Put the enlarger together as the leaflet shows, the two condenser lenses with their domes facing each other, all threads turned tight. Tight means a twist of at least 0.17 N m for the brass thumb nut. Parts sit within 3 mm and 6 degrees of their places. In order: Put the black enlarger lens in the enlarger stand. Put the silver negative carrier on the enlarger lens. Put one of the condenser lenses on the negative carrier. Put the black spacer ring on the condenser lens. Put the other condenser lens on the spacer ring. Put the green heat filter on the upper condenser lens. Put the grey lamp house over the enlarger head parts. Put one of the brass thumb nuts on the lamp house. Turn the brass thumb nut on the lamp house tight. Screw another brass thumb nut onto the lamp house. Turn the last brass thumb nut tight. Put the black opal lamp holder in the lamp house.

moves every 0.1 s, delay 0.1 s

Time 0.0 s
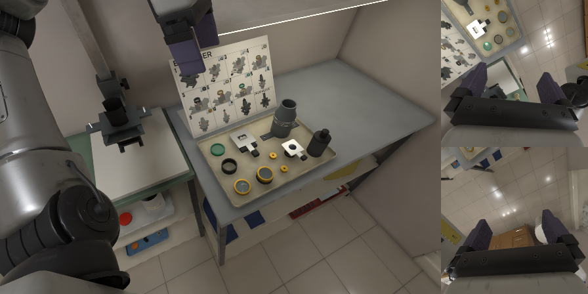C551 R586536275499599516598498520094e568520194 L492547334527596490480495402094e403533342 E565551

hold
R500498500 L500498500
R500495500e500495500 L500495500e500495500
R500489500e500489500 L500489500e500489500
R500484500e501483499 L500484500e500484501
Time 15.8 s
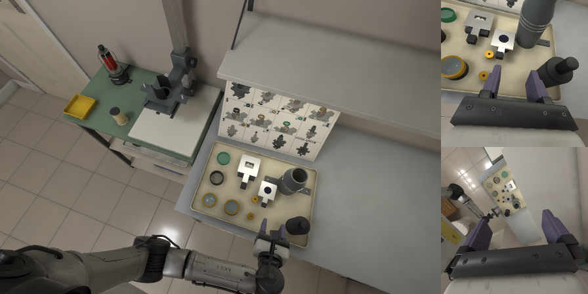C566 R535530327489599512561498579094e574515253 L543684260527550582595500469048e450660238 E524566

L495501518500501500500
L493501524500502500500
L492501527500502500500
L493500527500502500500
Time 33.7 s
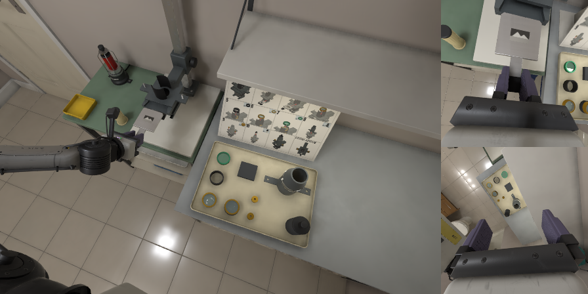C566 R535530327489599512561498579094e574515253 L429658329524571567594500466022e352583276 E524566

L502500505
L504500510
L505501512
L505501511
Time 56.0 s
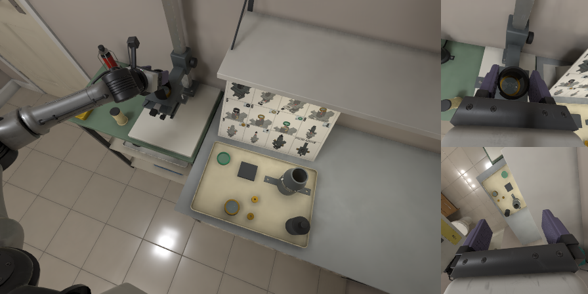C566 R535531326489599512561498579094e574515253 L447636378528557577594500466054e370601292 E524566

hold
hold
L501503500
L501506500
L501507500
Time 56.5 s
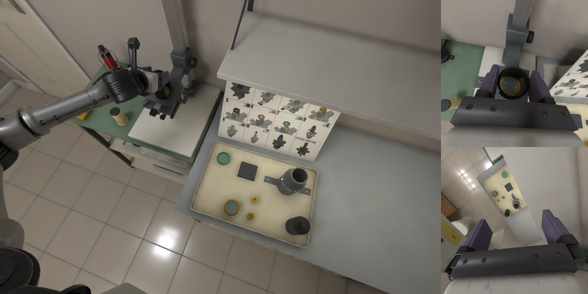C566 R535531327489599512561498579094e574515253 L447637378528557577594500466054e370602292 E524566

L500507500
L500509500
L500512500
L500515500
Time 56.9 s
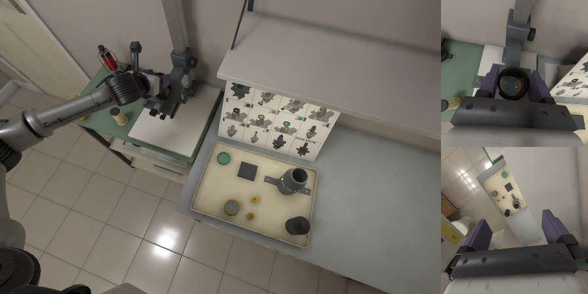C566 R535531327489599512561498579094e574515253 L447640378528557577594500466054e371603292 E524566

L500517500
L500516500
L501514500
L500510500
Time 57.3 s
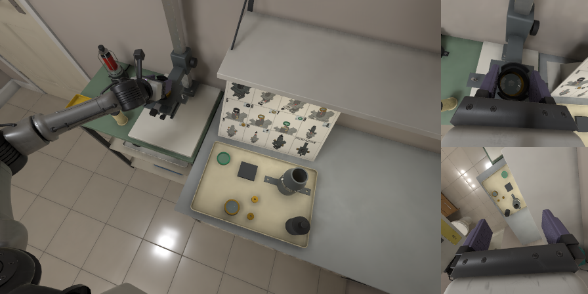C566 R535531326489599512561498579094e574515253 L448647378528557577594500466054e372606291 E524566

L500507500
hold
hold
hold
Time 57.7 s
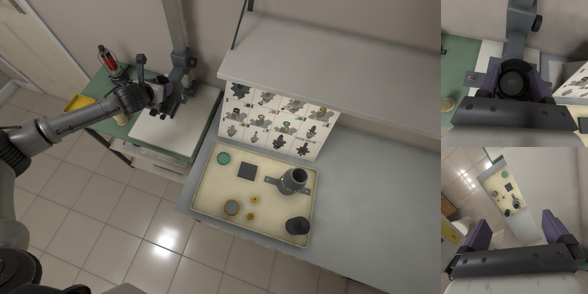C566 R535531327489599512561498579094e574515253 L448650378528557577594500466054e373608291 E524566

L500500500500500500514
hold
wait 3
L500500500
L499497498
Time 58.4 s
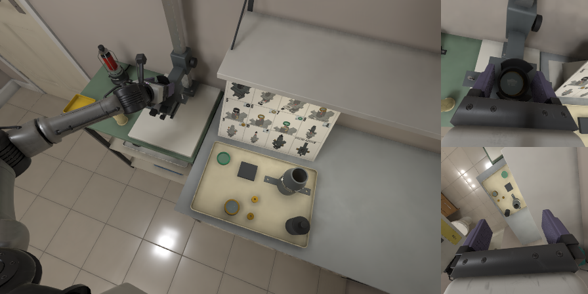C566 R535531327489599512561498579094e574515253 L448650378528557577594500466068e373608291 E524566

L498493494
L496486488
L494480481
L496476472
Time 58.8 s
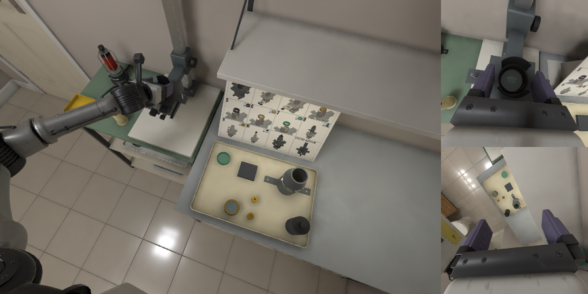C566 R535531327489599512561498579094e574515253 L447647375528557577594500466068e371606290 E524566

L501476461
L509482454500500500506
L517491450
L523499449
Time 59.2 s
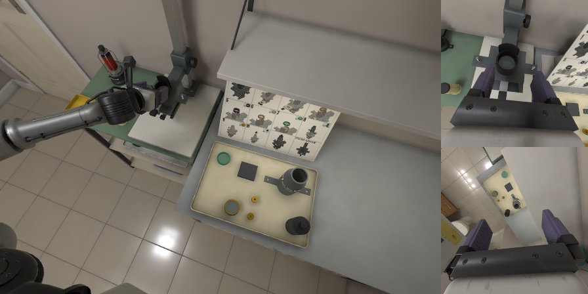C566 R535531327488599512561498579094e574515253 L447637360528557577594500466068e363598286 E524566

L526504449
L527509451499500500500
L529513453
L530517455
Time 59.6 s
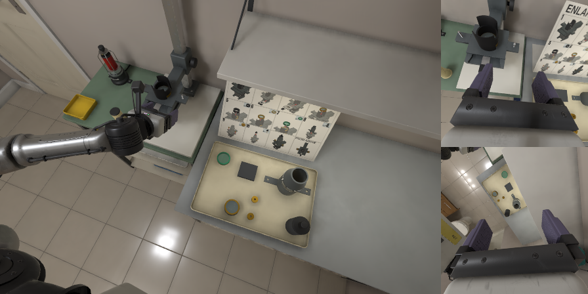C566 R535531327489599512561498579094e574515253 L457638339528557577594500466074e365604284 E524566

L530520457
L531524459e528547488
L532527461
L532529463
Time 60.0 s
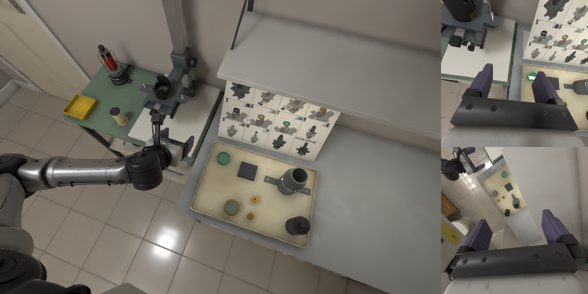C566 R535531327489599512561498579094e574515253 L469647320528558577594500466074e375622281 E524566

L532529464
L531529464
L532530463
L531530464499500501500
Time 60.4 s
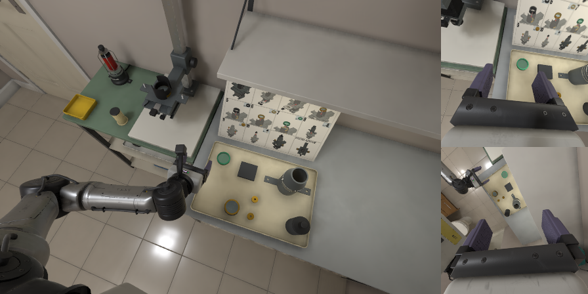C566 R535530327489599512561498579094e574515253 L483659305528558577594500466074e389639273 E524566

L532530464
L531529464
L531529464
L529527466
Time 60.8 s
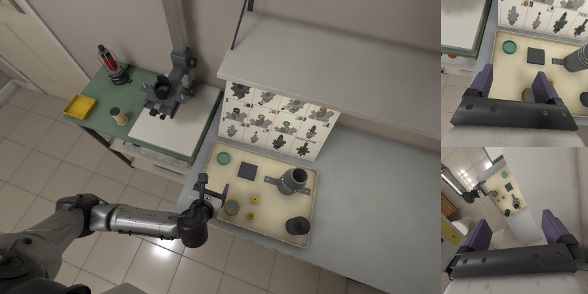C566 R535530327489599512561498579094e574515253 L496671289527558576594500466074e403651263 E524566

L527525469
L521520475
L514514483
L508507492
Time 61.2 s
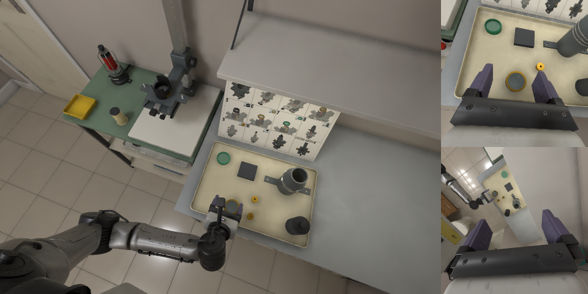C566 R535531326489599512561498579094e574515253 L507682276527558576594500466074e414657254 E524566

L503503497
hold
hold
L500500500
hold
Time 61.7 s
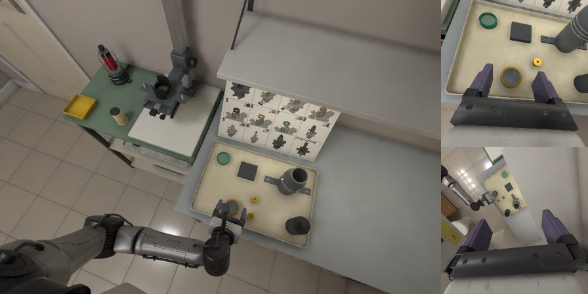C566 R535531327489599512561498579094e574515253 L510684274527559576594500466074e416658252 E524566

hold
L501503504500500500496
L502507508
L504513511
L504518511
L503520508
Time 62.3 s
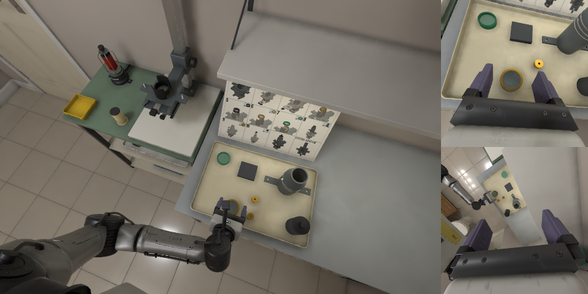C566 R535531327489599512561498579094e574515253 L510687277527558576594500466074e417658253 E524566

L501518504499501500500
L500516501
L499513500
L500507500
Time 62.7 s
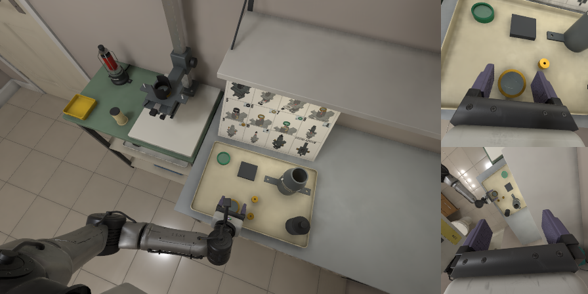C566 R535530327489599512561498579094e574515253 L511695279528559576594500465070e418658253 E524566

hold
L500500500
L500500500500500500460
L500500500500500500460
L500500500500500500460
hold
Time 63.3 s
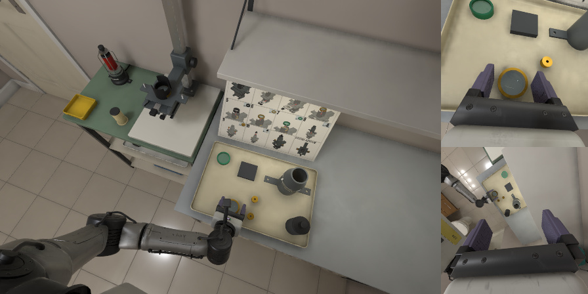C566 R535531327489599512561498579094e574515253 L511696279528559576594500465070e418658253 E524566

L500500500500500500460
L500500500500500500460
L500500500500500500490
L500500500500500500490
